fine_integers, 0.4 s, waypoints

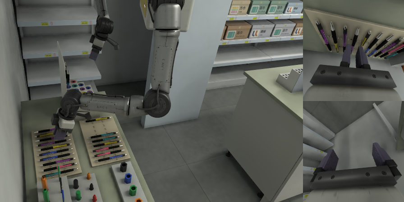R 303 -220 143, 31 -4 -95, 13 99 0, 94. L 425 339 53, 33 9 -94, -28 96 0, 17. Base. Camera 249 1186 871, -17 -79 -59, -98 12 12
30292,-22039,14305,1909,28218,-316,9400,42452,33861,5304,-3934,27675,646,1709,0,0,0

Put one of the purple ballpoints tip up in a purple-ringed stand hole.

30294,-22043,14310,1909,28217,-316,9400,42567,33898,2744,-3813,27690,624,1709,-2,-4,1
